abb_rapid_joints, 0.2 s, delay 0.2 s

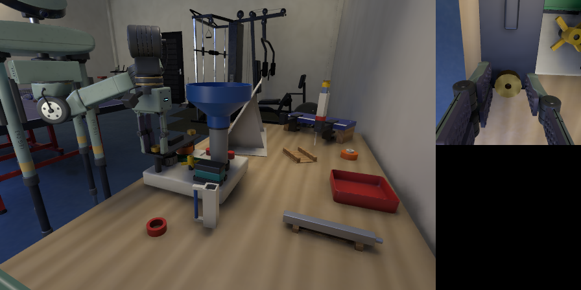R joints -51 108 80 80 73 102 36, 780 87 122, 0 0 -100, 93 37 0, 36. Torso joints 544. Base. Camera 1266 -189 313, -65 68 -34, 72 69 0
MoveAbsJ [-51.4,108.5,80.5,80.1,73.2,102.0,36.3], vmax, fine, tool0;
g_MoveTo 36.0;
Set_torso [544.0];
Set_base [0.0,0.0,0.0];

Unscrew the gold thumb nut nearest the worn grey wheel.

MoveAbsJ [-50.8,105.6,77.1,80.2,76.4,104.8,83.6], vmax, fine, tool0;
